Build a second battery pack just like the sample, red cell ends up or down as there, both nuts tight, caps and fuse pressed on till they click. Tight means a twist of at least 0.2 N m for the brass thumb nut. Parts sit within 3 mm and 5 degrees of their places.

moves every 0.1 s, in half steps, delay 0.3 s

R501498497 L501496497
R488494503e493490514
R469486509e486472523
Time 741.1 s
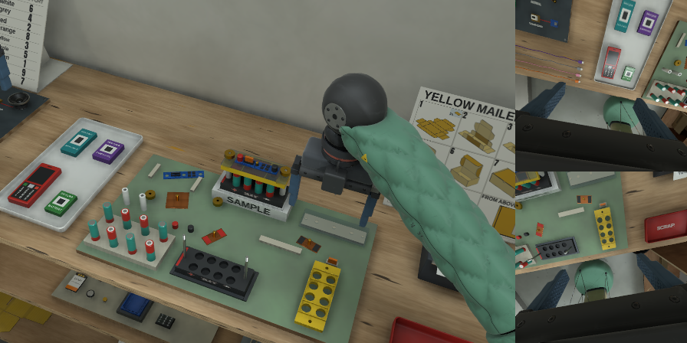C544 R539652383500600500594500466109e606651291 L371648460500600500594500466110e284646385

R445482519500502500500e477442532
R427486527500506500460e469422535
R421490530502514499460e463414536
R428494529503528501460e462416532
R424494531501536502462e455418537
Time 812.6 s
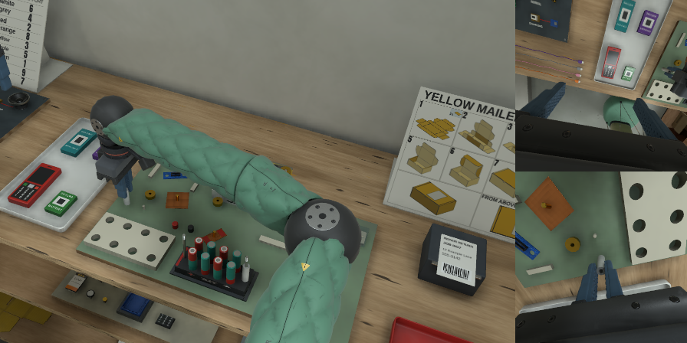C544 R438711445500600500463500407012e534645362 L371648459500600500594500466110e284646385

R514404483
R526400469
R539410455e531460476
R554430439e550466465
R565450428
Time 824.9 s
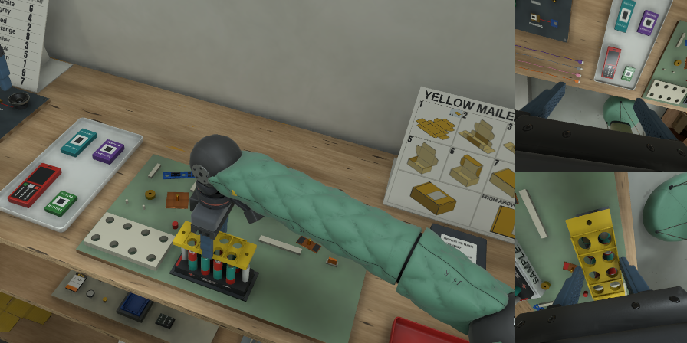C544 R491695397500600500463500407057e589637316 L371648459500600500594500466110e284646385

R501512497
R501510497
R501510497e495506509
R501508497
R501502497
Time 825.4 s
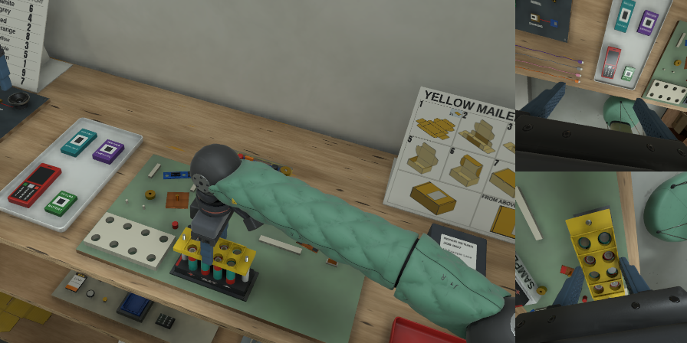C544 R491699397500600500463500407057e589640317 L371648460500600500594500466110e284646385

hold
hold
R501498497500500500514
R501498497500500500509
hold
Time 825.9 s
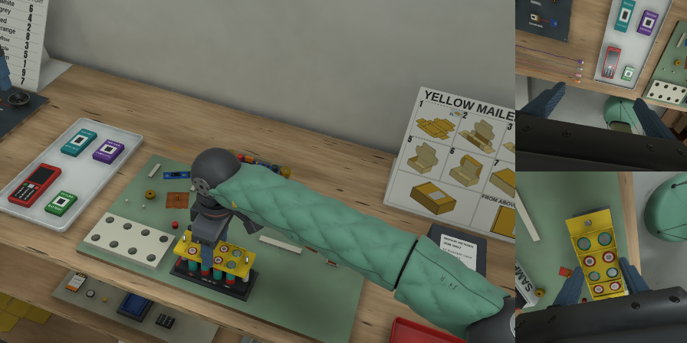C544 R491701397500600500463500407057e589640317 L371648459500600500594500466110e284646385

hold
hold
hold
R509478500
R519462505500496500460
R541468513500476500460
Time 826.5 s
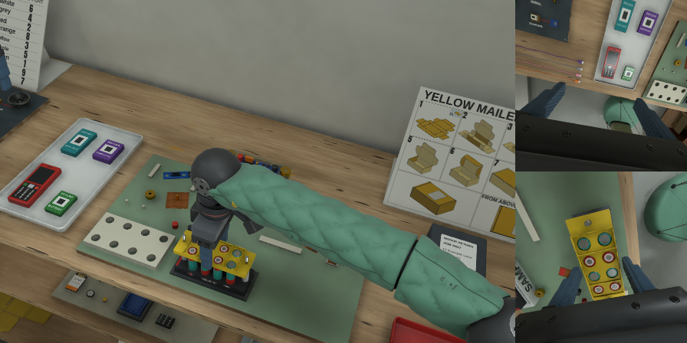C544 R491701397500600500463500407066e589640317 L371648460500600500594500466110e284646385

R562482521500454500477
R581492530500438500500e518520481
R596494535500428500500e519522479
R598498536500424500500e516524482
R601500537502422499500e513524485
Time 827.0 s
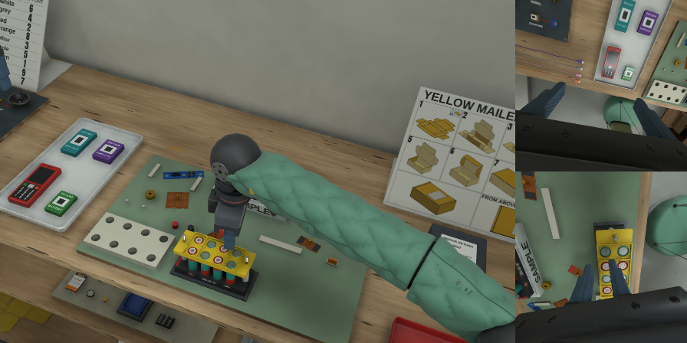C544 R502695401500600500486500401021e592640313 L371648459500600500594500466110e284646385

R591504534502420499500e509524492
R583508529502420499500e508528494
R577518527500428500500e504528500
R570528526500442500500e502524504
R560548522502468499500
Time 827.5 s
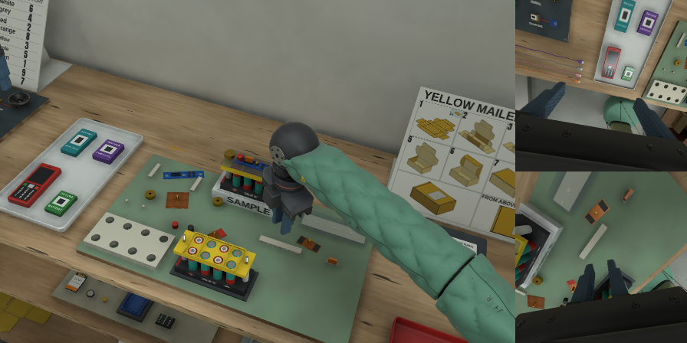C544 R527696411500600500555500416022e597644306 L371648459500600500594500466110e284646385

R548562516
R529560507502498499500
R512542502
R502520499
R499504498500500500500
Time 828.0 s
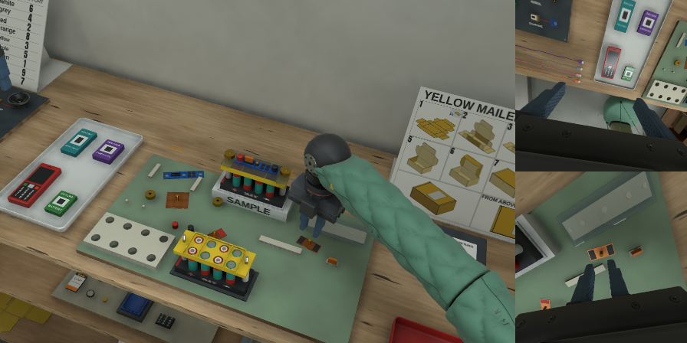C544 R543708418500600500580500440022e599651304 L371648460500600500594500466110e284646385

hold
hold
R501510497
R502522499
R502526499
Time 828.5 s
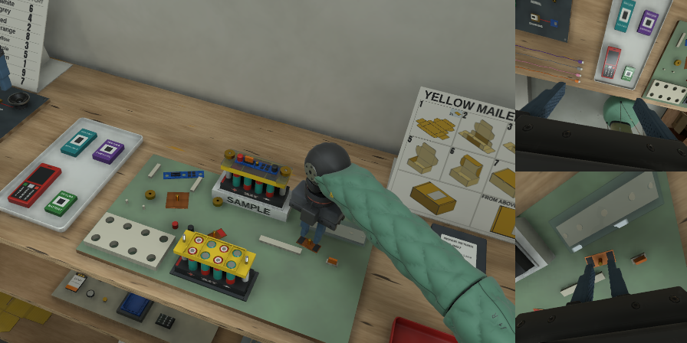C544 R544712418500600500580500440022e600654304 L371648459500600500594500466110e284646385

R499518498
R498510496
hold
hold
R501498497500500500478
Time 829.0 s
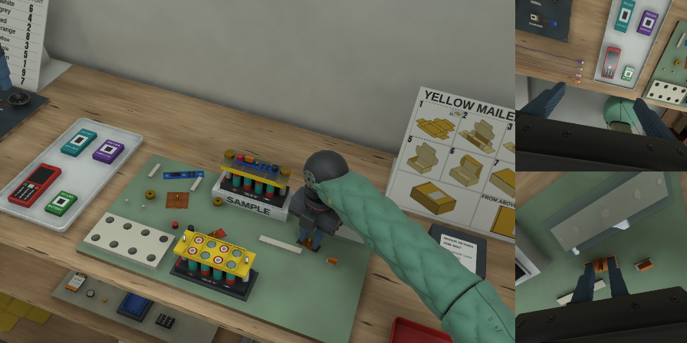C544 R544718418500600500580500440022e600656304 L371648460500600500594500466110e284646385

hold
hold
hold
hold
hold
hold
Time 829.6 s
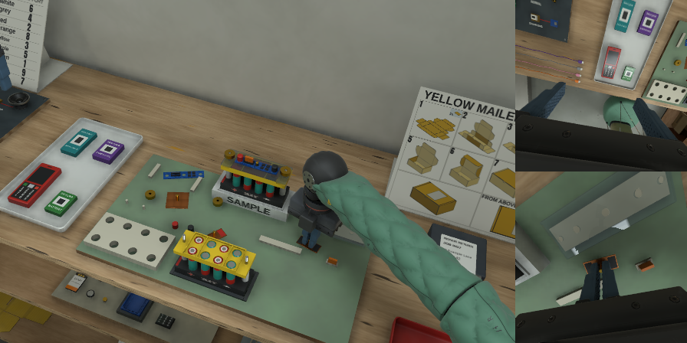C544 R544718418500600500580500440005e600657304 L371648460500600500594500466110e284646385

hold
R501474497
R498450496
R492424492e491470510
R484412487500502500500e490460511
R467404479500506500500
R455416472500514500500
R451440467500540500500
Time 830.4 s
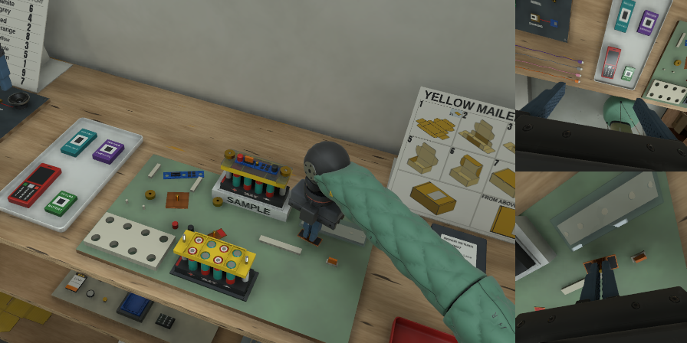C544 R543709418500600500580500440005e600653304 L371648460500600500594500466110e284646385

R452462469500566500500
R446476467499578503500e489480514
R437484460499580503500
R425490452500582500500
R417494449500582500500
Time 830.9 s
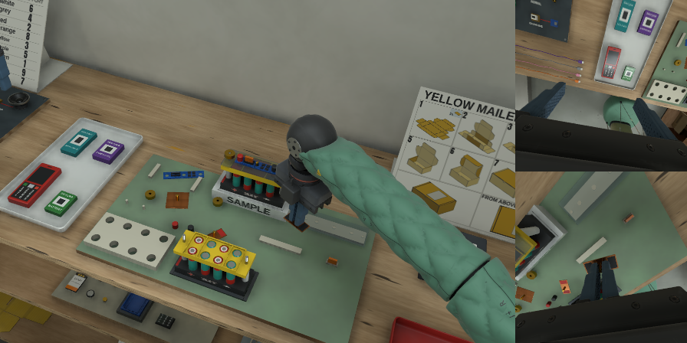C544 R531691411501600500559500420005e598644303 L371648459500600500594500466110e284646385

R424498455501580502500
R432504460501578502500e485486520
R445516465498558501500
R454526470498538501500
R472536480500518500500
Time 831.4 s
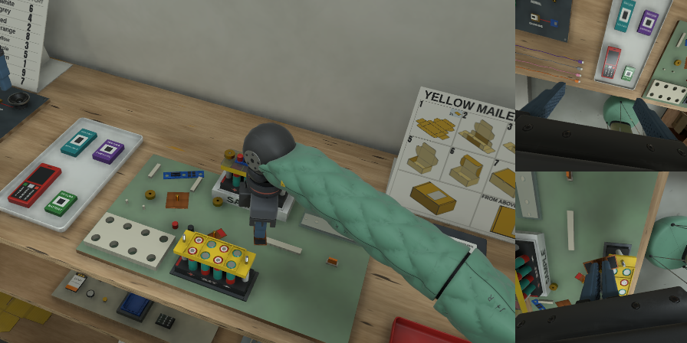C544 R511689400500600501488501401005e596638305 L371648459500600500594500466110e284646385

R487534490
R496520495
R501504497501500502500
hold
hold
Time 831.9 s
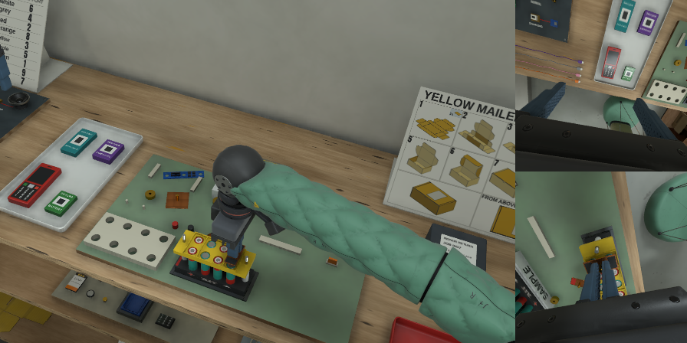C544 R501696394500600500458500409005e594638308 L371648460500600500594500466110e284646385

R501502497
R501506497
R501506497
R501506497
hold
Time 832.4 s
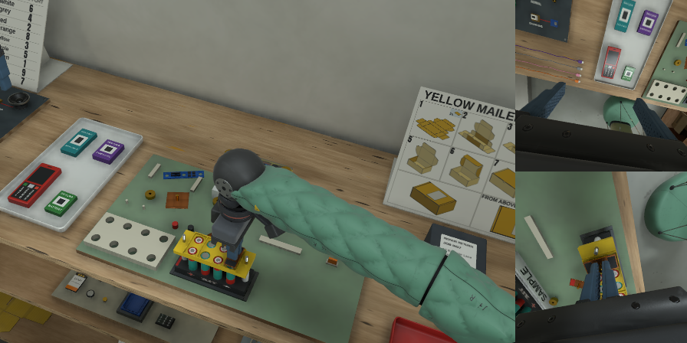C544 R501698394500600500458500409005e595639308 L371648459500600500594500466110e284646385

hold
R501498497500500500514
R501498497500500500511
hold
hold
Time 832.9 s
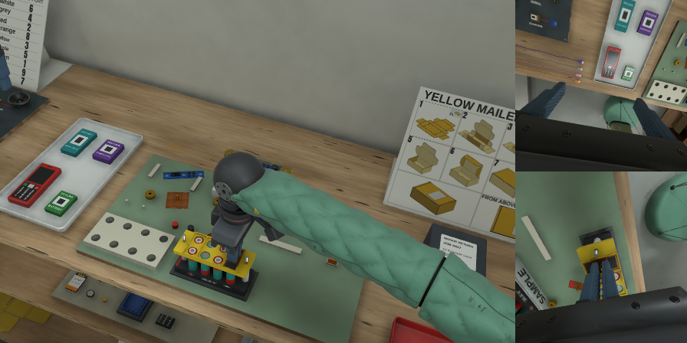C544 R501699394500600500458500409005e595640308 L371648459500600500594500466110e284646385

hold
hold
R501478497
R498460505500500500506
R480460530500496500500e474482535
R464476557500490500500e454486564
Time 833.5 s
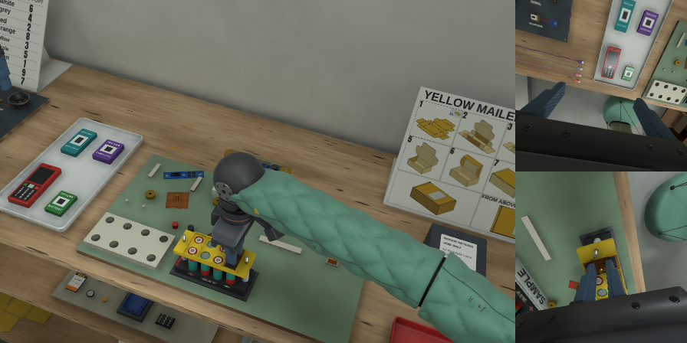C544 R501699394500600500458500409016e595640308 L371648459500600500594500466110e284646385

R452488575500486500500
R448494581500486500500
R450496581502486499500
R450498581502486499500
R450498581503486501500
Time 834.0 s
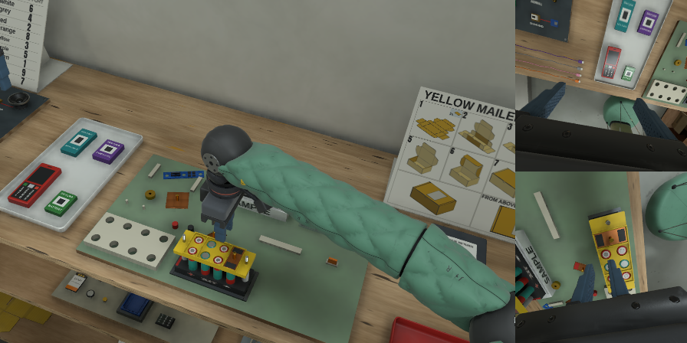C544 R494692405500600500464500407022e587636319 L371648460500600500594500466110e284646385

R448498581503484501500e423508575
R450504581502482499500
R450512581502480499500
R454530575502484499500
R461548565503490501500
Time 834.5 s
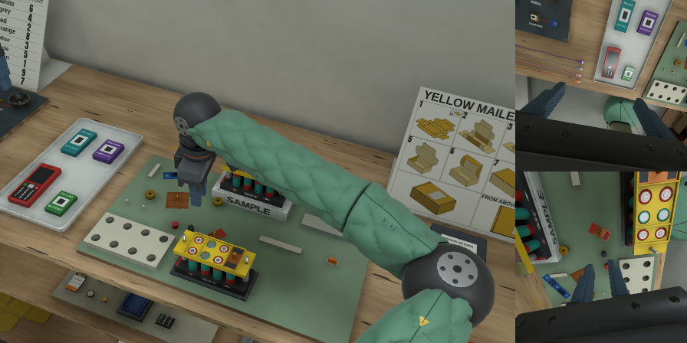C544 R480693428500600500477500403022e569637338 L371648460500600500594500466110e284646385

R472562547
R483568527
R494554511502500499500
R501538502
R501518497
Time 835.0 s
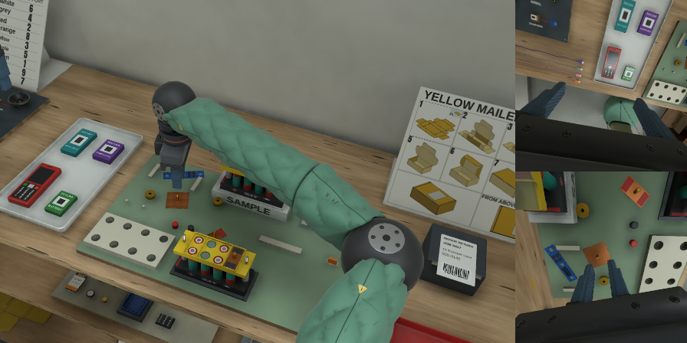C544 R468703447500600500488500401022e553643352 L371648460500600500594500466110e284646385

hold
R501496497
hold
hold
hold
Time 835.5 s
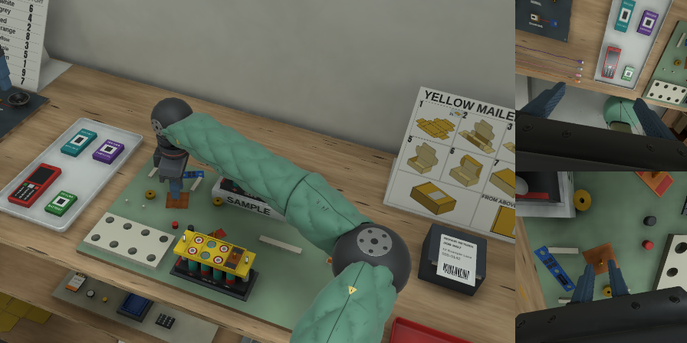C544 R467712448500600500489500401022e551648353 L371648459500600500594500466110e284646385

hold
R503496497
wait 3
R501510497
R502522499
R500524500
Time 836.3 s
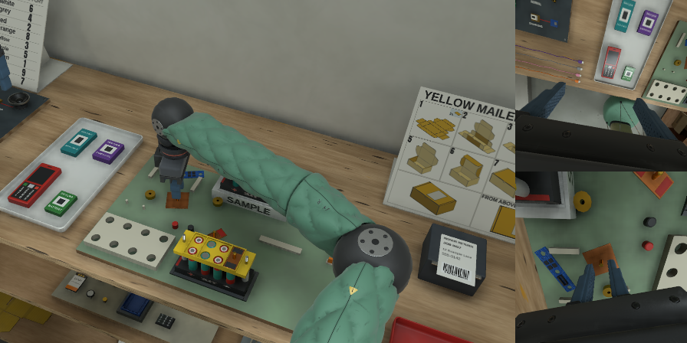C544 R468712448500600500488500401022e552648353 L371648459500600500594500466110e284646385

R499516498
R499508498
hold
hold
R501496497500500500478
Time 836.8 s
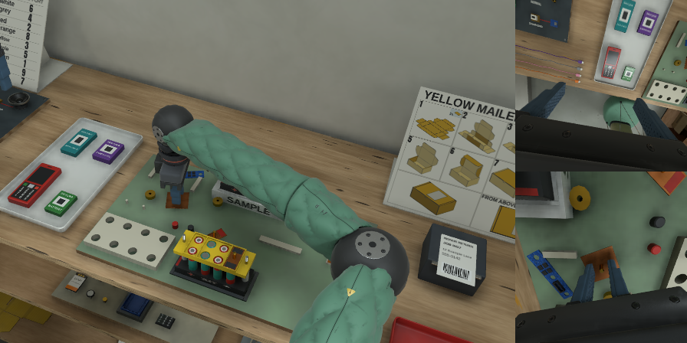C544 R467718449500600500488500401022e552651354 L371648460500600500594500466110e284646385

hold
hold
hold
hold
hold
hold
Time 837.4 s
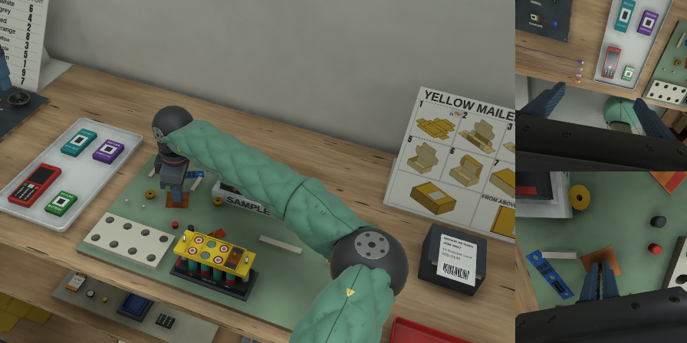C544 R467718449500600500489500401005e551651354 L371648460500600500594500466110e284646385

hold
R503474497
R505448496e492480501
R509422485e497464497
R513410470500502500500
R522410451500504500500
R530424434500508500500
R539444420500518500500
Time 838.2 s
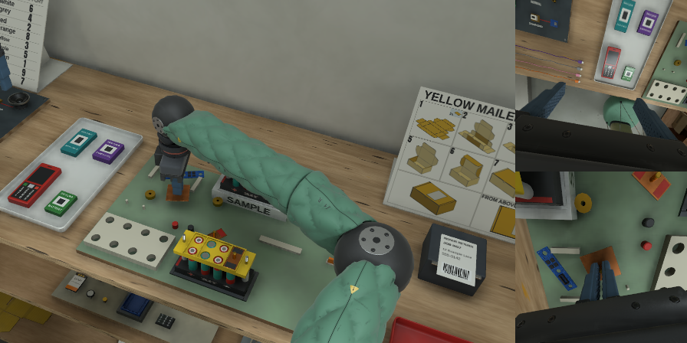C544 R468709448500600500488500401005e552645352 L371648460500600500594500466110e284646385

R543462409498528501500
R545480402498528501500
R546492401498526501500
R546500401498528501500e558498442
R545504402498528501500e556498439
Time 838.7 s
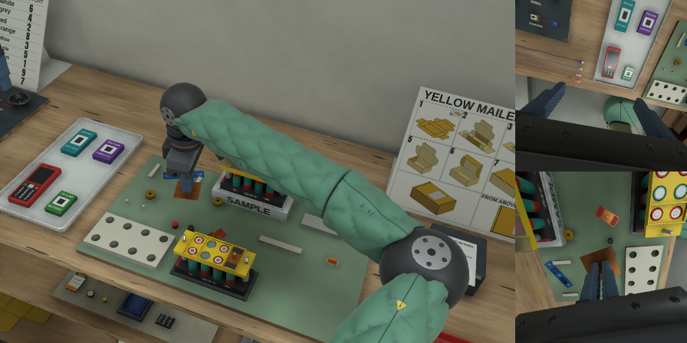C544 R478691427500600501473501404005e571635336 L371648459500600500594500466110e284646385

R541510408498522501500
R538518418498514501500
R526524445
R512528473
R504518489
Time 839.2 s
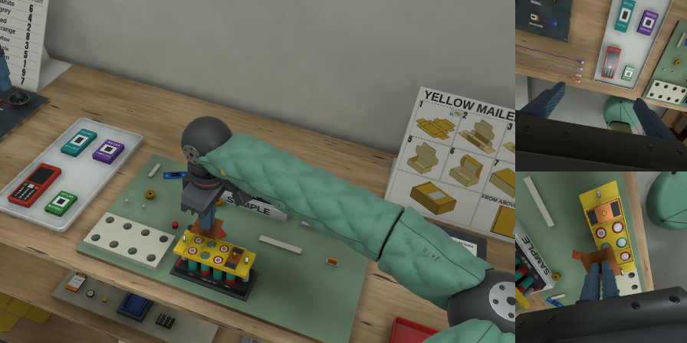C544 R488692405500600501453501412005e584634321 L371648459500600500594500466110e284646385

hold
hold
hold
R501502497
R502506499
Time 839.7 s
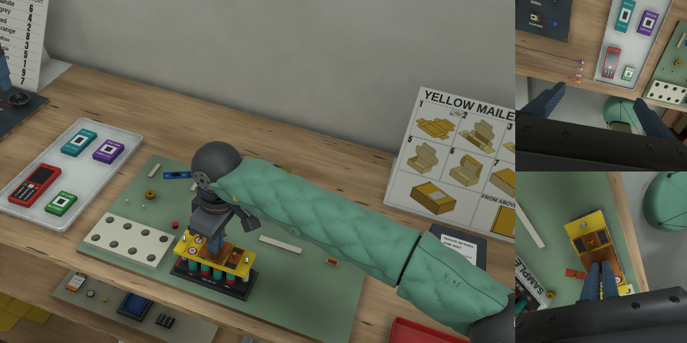C544 R492697397500600500451500413005e589637316 L371648460500600500594500466110e284646385

R502508499
R501506497
hold
hold
R501504497500500500500
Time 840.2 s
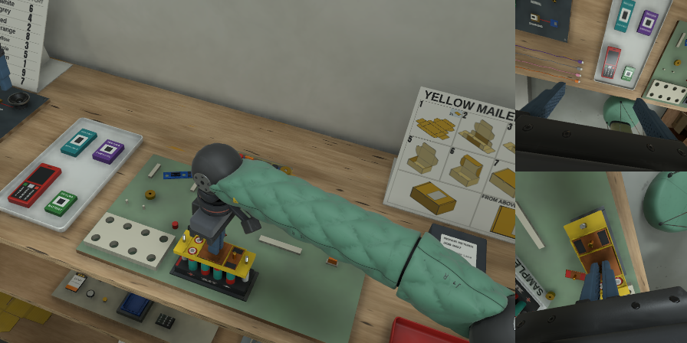C544 R492698397500600500451500413005e589638316 L371648460500600500594500466110e284646385

hold
R501500497
R501478497
R501460497
R500480496
R500514496e497506508
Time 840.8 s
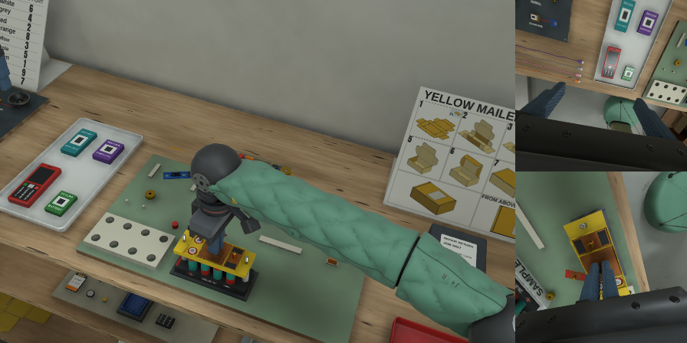C544 R492698397501600500451500413005e589638316 L371648459500600500594500466110e284646385

R501520497e496510511
hold
hold
hold
R501500497
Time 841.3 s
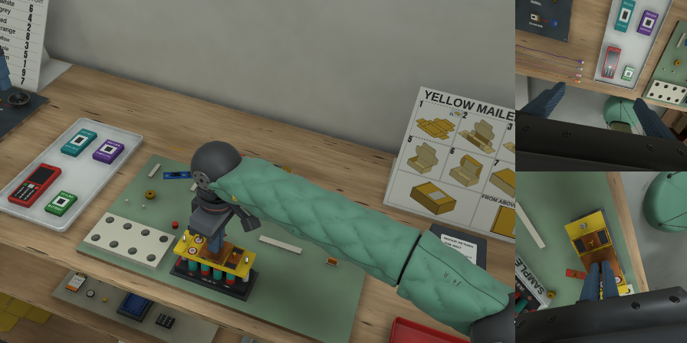C544 R492697397500600500451500413005e589637316 L371648460500600500594500466110e284646385

R501504497
R501508497
R501506497
R501504497
hold
hold
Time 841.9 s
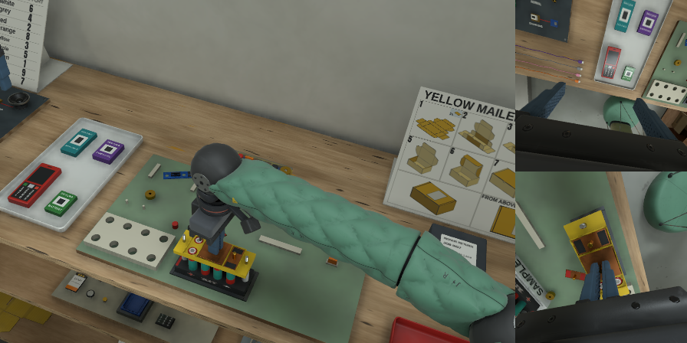C544 R492698397500600500451500413005e589637316 L371648459500600500594500466110e284646385

hold
R501476497
R501458497
R501478497
R501514497
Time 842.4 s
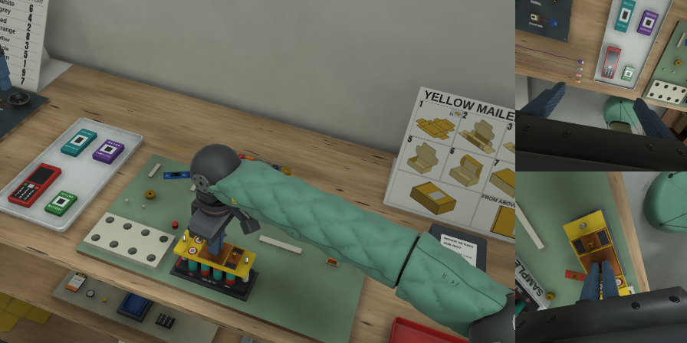C544 R492698397501600500451500413005e589637316 L371648459500600500594500466110e284646385

R501520497
hold
hold
hold
hold
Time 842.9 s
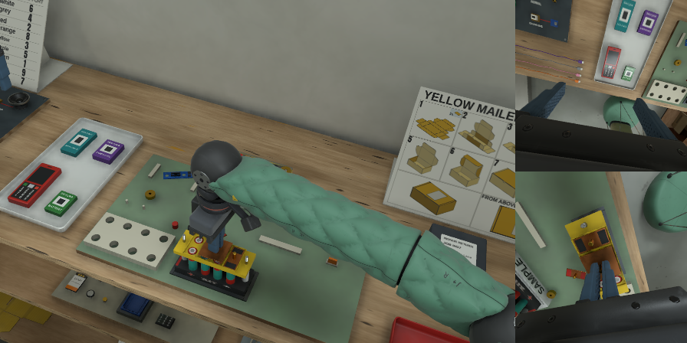C544 R492697397500600500451500413005e589637316 L371648459500600500594500466110e284646385

hold
R501500497
R501502497
R501504497
R501504497
R501504497
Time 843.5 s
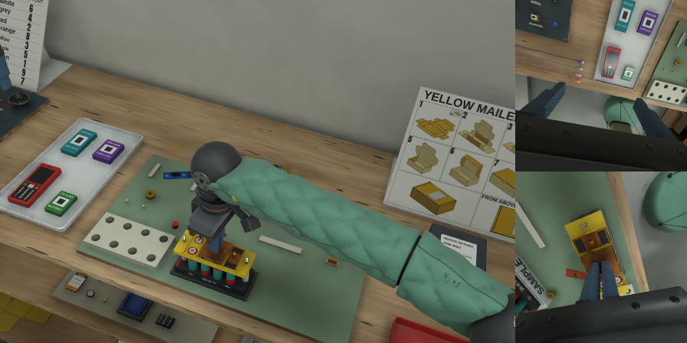C544 R492697397500600500451500413005e589637316 L371648459500600500594500466110e284646385

R501502497
R501502497
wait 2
R501500497
R499498498
R499500498
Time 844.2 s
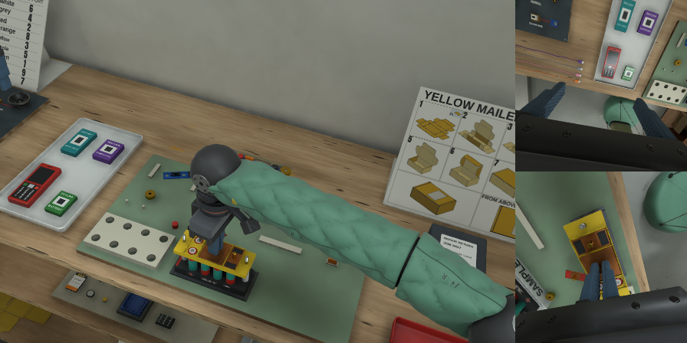C544 R492698397501600500451500413005e589638316 L371648459500600500594500466110e284646385

R501502497
hold
hold
hold
R501498497
R501494497
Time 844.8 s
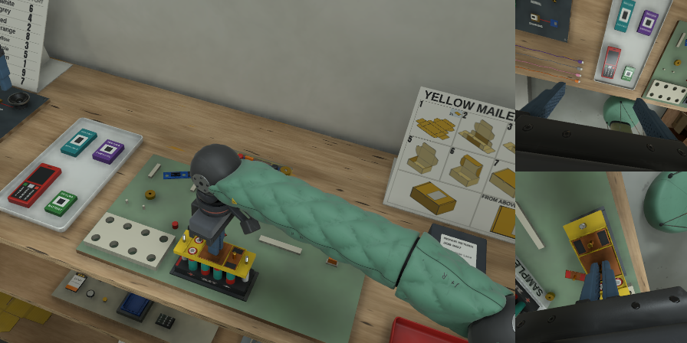C544 R492698397501600500451500413005e589638316 L371648459500600500594500466110e284646385

R501492497
hold
hold
hold
R499498498
hold
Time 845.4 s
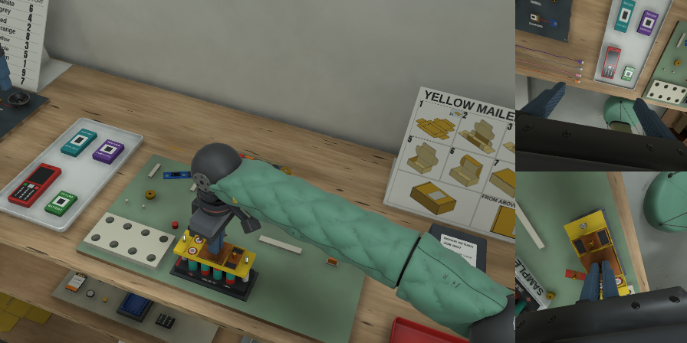C544 R492698397500600500451500413005e589638316 L371648459500600500594500466110e284646385

R499498498
hold
R500500496
R501502497e496502506
R501502497
R501500497
hold
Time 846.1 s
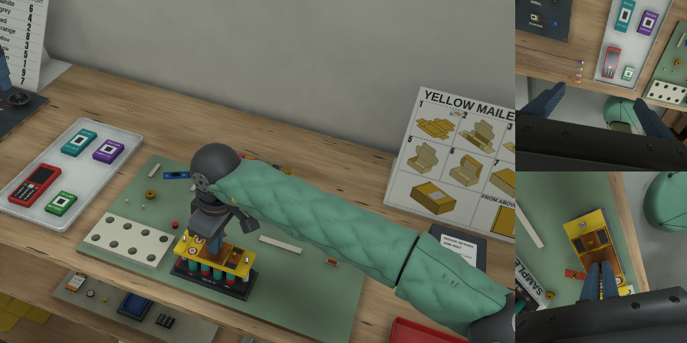C544 R492698397500600500451500413005e589638316 L371648460500600500594500466110e284646385

hold
R501500497500500500515
R501500497500500500510
hold
hold
hold
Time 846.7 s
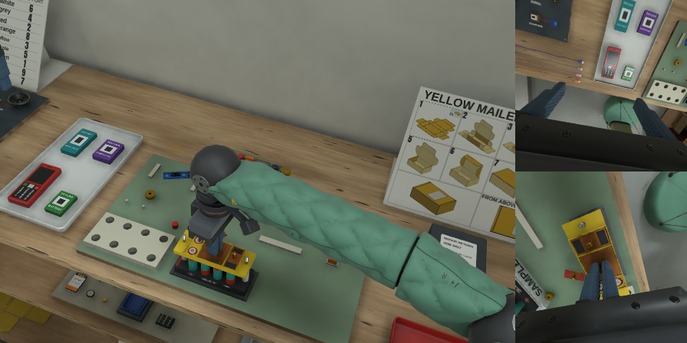C544 R492699397500600500451500413005e589637316 L371648459500600500594500466110e284646385

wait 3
R502478499
R502462504500502500506
R500462520500508500500
R500474539500518500500
R498486555500526500500
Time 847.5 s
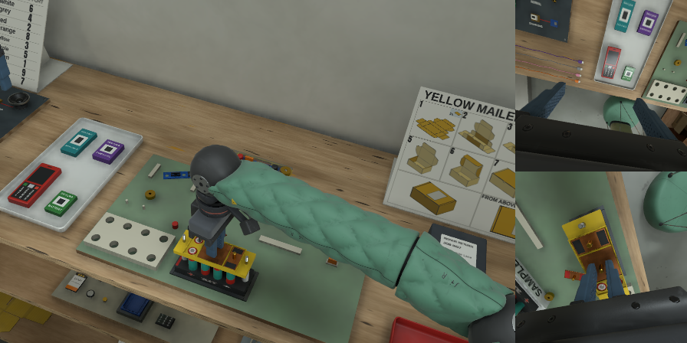C544 R492698397500600500451500413015e589637316 L371648460500600500594500466110e284646385

R498496560500530500500
R499504557502532499500e470500537
R500512550503532501500e470506537
R499530544503526501500e474518535
R500552539500518500500
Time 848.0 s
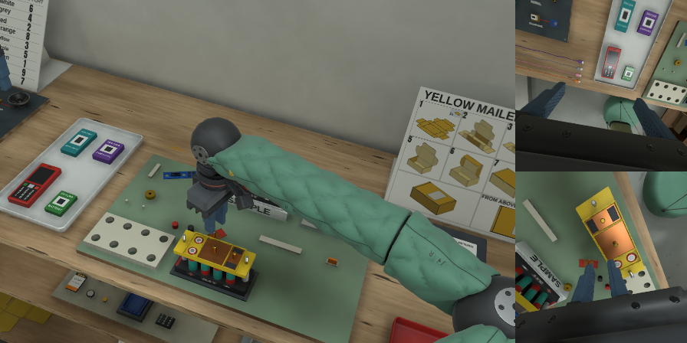C544 R491692409500600499436500423021e583635322 L371648460500600500594500466110e284646385

R499564529500510500500
R500568515
R502554504
R502536499
R501514497
